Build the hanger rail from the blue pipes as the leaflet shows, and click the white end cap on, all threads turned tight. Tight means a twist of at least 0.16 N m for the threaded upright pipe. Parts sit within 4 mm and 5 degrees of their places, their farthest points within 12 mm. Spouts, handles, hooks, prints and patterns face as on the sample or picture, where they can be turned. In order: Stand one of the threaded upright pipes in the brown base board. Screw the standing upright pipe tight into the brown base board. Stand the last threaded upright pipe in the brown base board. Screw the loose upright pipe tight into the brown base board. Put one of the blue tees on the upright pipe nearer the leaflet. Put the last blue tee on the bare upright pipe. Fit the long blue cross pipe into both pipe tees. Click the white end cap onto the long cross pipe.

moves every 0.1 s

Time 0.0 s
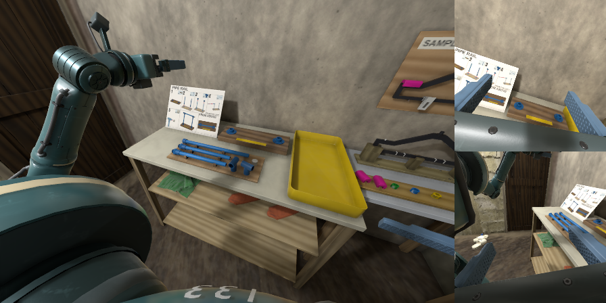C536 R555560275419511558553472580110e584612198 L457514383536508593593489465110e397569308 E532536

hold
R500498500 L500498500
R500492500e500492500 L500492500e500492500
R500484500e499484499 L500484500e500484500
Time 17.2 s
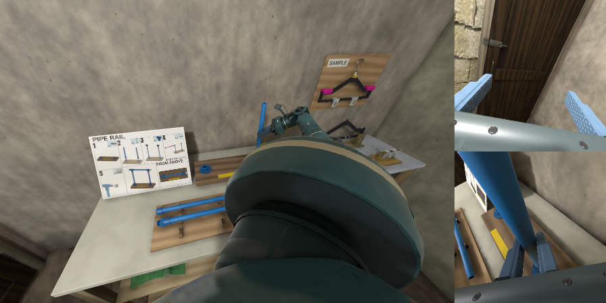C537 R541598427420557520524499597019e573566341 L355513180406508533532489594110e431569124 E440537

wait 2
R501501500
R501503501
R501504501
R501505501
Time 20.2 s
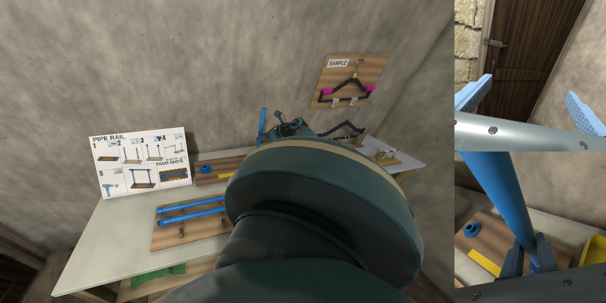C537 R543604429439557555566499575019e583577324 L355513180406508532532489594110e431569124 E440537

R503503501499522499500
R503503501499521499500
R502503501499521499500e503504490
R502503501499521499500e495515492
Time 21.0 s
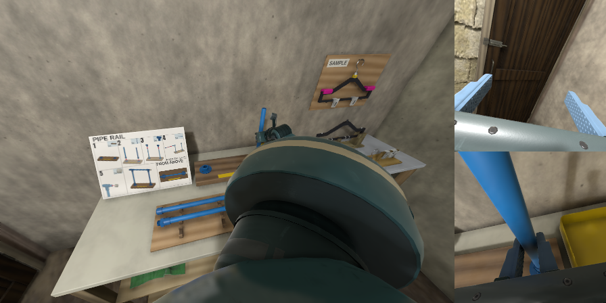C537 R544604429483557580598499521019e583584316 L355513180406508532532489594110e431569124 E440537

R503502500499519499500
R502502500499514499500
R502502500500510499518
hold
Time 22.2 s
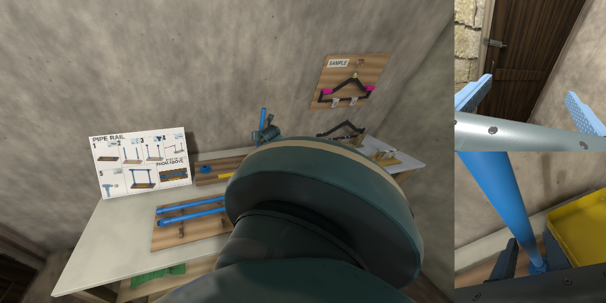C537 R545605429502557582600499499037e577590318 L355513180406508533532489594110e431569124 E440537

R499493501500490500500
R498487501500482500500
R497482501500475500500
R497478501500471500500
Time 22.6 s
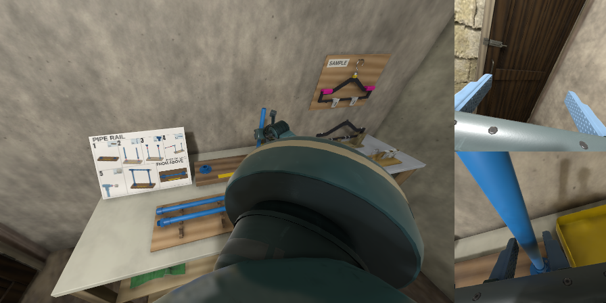C537 R544600430482557580597499523037e583582317 L355513180406508533532489594110e431569124 E440537

R497477500499470500500e512476507
R496476500500469500500e500490512
R495475499500468501500e494493518
R496476498500468501500
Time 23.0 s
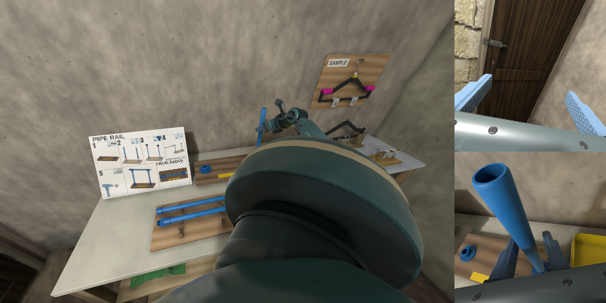C537 R543589430449558563577499563037e585575322 L355513180406508533532489594110e431569124 E440537

R497476497501468500500
R498477497501469498500
R498478497500470496500
R499482497499474493500
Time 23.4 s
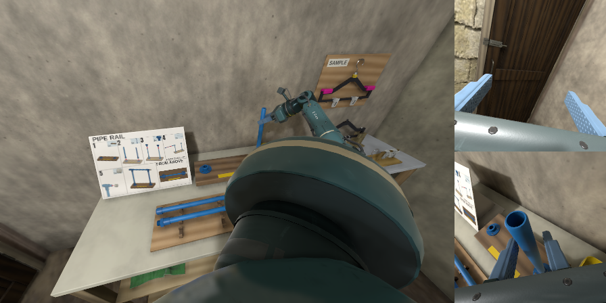C537 R542579428427559535542498591037e580565336 L355513180406508533532489594110e431568124 E440537

R500484497498477490500
R501487497497481486500
R501490497497484482500
R502494498497487477500
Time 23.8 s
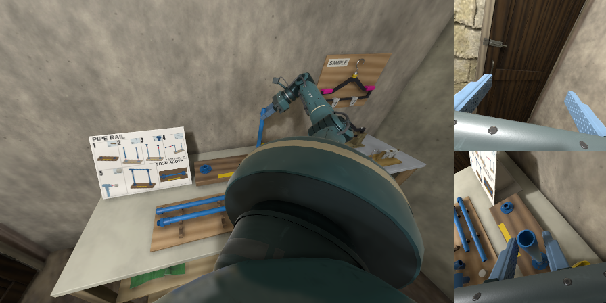C537 R542573427433574511512496599037e571549348 L355513180406508533532489594110e431569124 E440537

R502496499497490474500
R503497499498492472500
R504497499499493470500
R504497500499494471500
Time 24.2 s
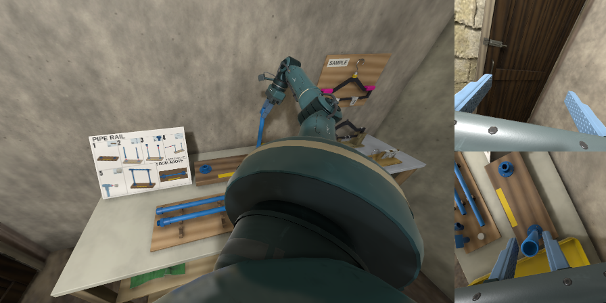C537 R543572426462593502499497600037e564541353 L355513180406508532532489594110e431569124 E440537

R503496500499495473500
R502497500500497479500
R502498500500498487500
R502499500500499494500
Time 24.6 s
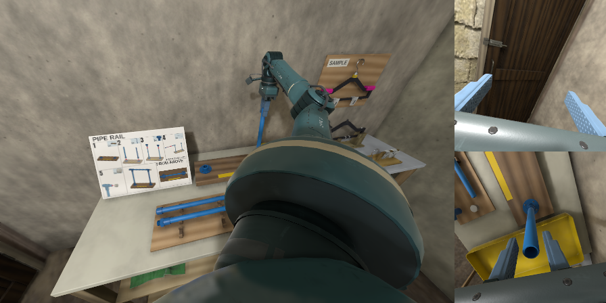C537 R544570426498600500491500600037e559537355 L355513180406508532532489594110e431568124 E440537

hold
hold
hold
R499501500500478500496
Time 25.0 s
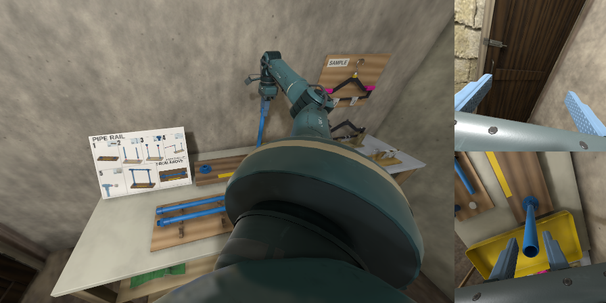C537 R544570426500600500491500600037e559537355 L355513180406508533532489594110e431568124 E440537

R499501501500457500500
R499501501500449501500
R499500501500447501500
R500501500500447500500
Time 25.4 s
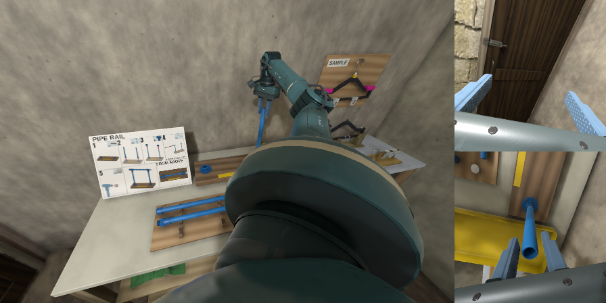C537 R544570427499600500429499570033e559537355 L355513180406508533532489594110e431568124 E440537

R500500500500448500500
R500500501500448500500
R499500501500451500466
R499500500500469500500
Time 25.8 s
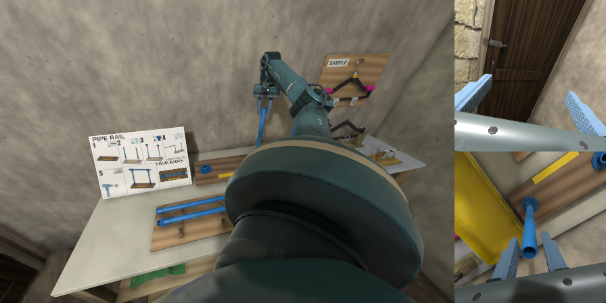C537 R543571427499600500400499502030e558537356 L355513180406508533532489594110e431568124 E440537

R500500500500489500500
hold
hold
hold
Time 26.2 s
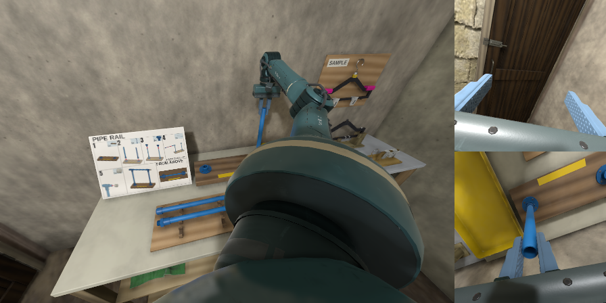C537 R544571427500600500400500492020e558537356 L355513180406508533532489594110e431568124 E440537

R499500500500524500500
R499500500500547500500
R499500500500556500500
R499500500500558500500
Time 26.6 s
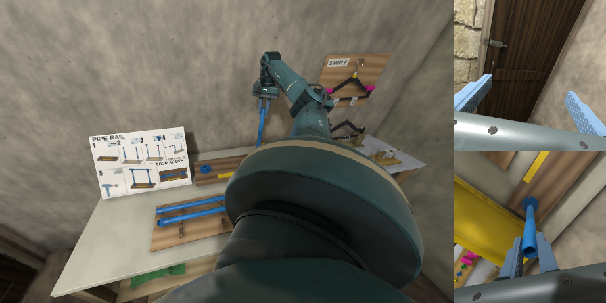C537 R544571427500600500416499554020e558536356 L355513180406508533532489594110e431568124 E440537

R499500500500557500500
R499500500500557500500
R498500500500557500500
R498500500500557500500
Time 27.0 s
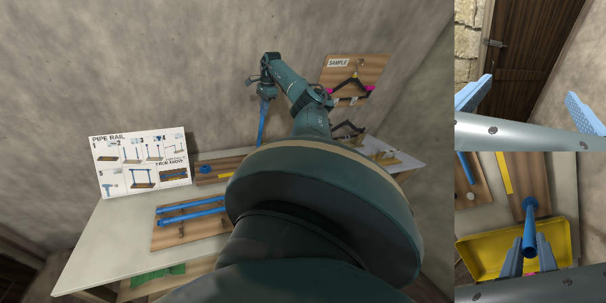C537 R544571427500600501485499599020e558537355 L355513180406508533532489594110e431568124 E440537

R498500500499556500500
R498500501499557500500
R498500501499557500500
R498500500500558500500
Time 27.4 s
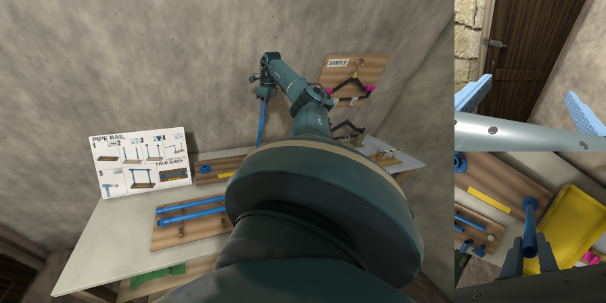C537 R544571427500600500564500577020e558536356 L355513180406508533532489594110e431568124 E440537

R498500500500558500500
R498500501500557500500
R498500501500557500500
R499500501500557501500
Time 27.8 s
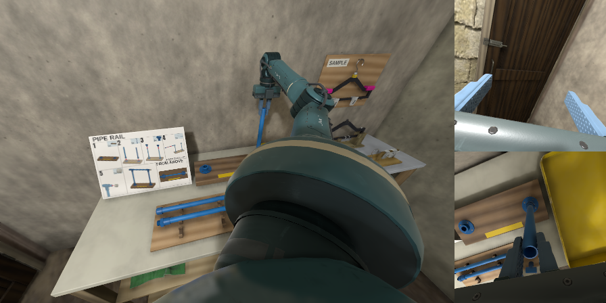C537 R544571427500600500600500503020e559536356 L355513180406508533532489594110e431568124 E440537

R499500501500557501500
R498500501500557501500
R499500501500557501500
R499500501500558501500
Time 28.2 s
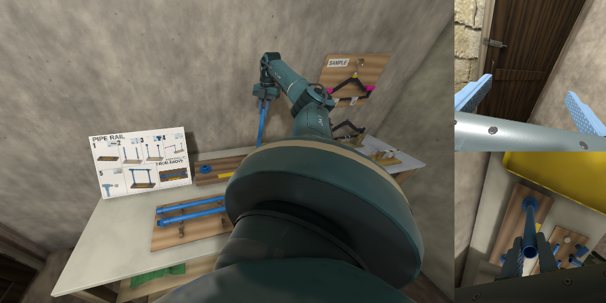C537 R544571427500600501569501427020e559536355 L355513180406508533532489594110e431568124 E440537

R499500501500558501500
R499500501500557501500
R499500501500557501500
R499500501500557501500
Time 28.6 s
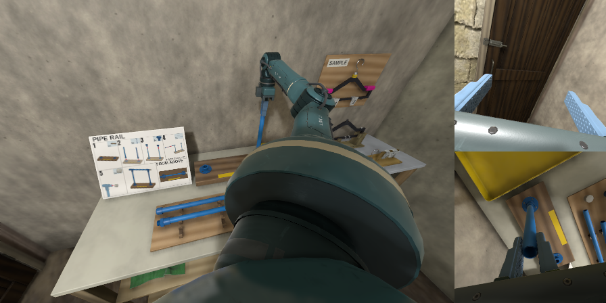C537 R544571427500600501491501400020e559536355 L355513180406508533532489594110e431568124 E440537

R499500501500557501500
R499500501500557500500
R499500500500557500500
R500500500500554500500
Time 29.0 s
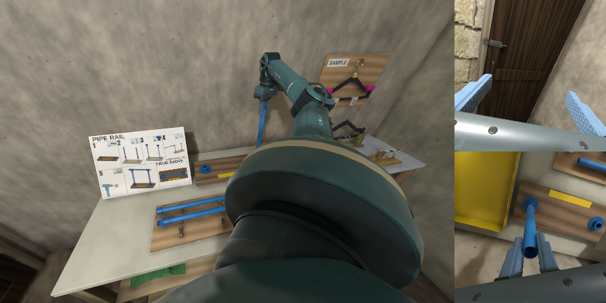C537 R544571427500600501420500440020e559536355 L355513180406508533532489594110e431568124 E440537

R500500500500534500500
R499500500500513500500
hold
hold
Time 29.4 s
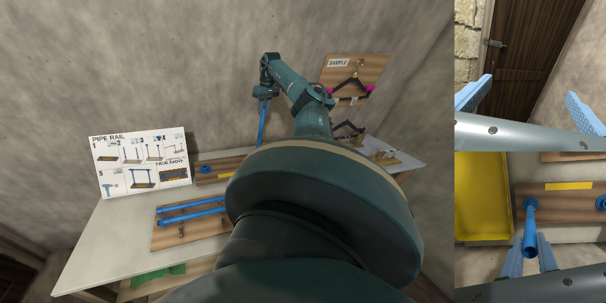C537 R544571427500600501409500458020e559536355 L355513180406508533532489594110e431568124 E440537

R499500500500499500510
R499500500500499500509
hold
hold
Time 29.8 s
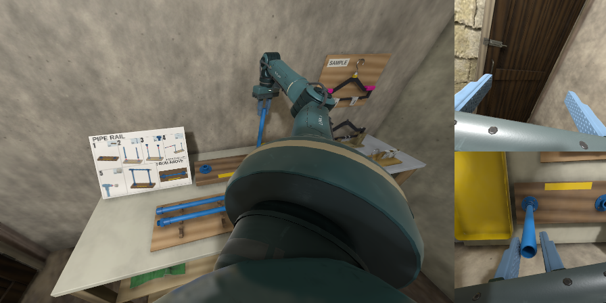C537 R543571427500600501410500457029e559536355 L355513180406508533532489594110e431568124 E440537

R501500500500496500505
R500500500500477500500
R500500500500456501500
R500500500500444501500
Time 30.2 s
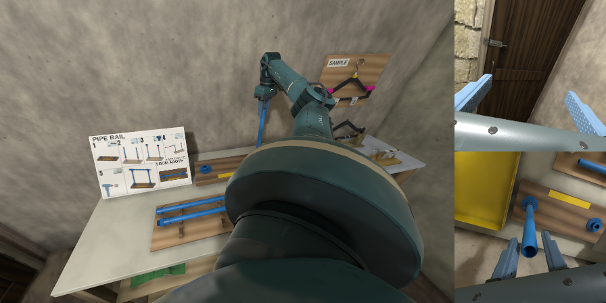C537 R544571427499600501436500423034e559536355 L355513180406508533532489594110e431568124 E440537

R500500500500442500500
R500500500501443500500
R500500500501443500500
R500500500500443500500
